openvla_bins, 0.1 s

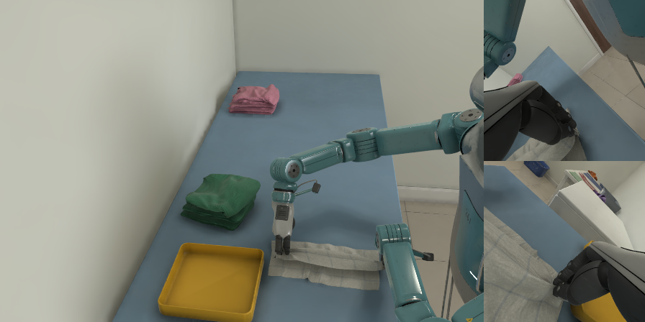R 120 245 1355, 6 83 56, -25 56 -79, 0, tips 14 39 124, 21 50 125, 4 49 125. L 385 261 1307, 6 77 63, -16 63 -76, 0, tips 12 -39 124, 21 -44 123, 8 -49 124. Base. Camera 966, -4 -86 -52

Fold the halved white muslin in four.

126 129 129 128 128 128 0 128 128 128 128 128 128 128 128 128 126 129 129 128 128 128 1 128 128 128 128 128 128 128 128 128 128 128 128
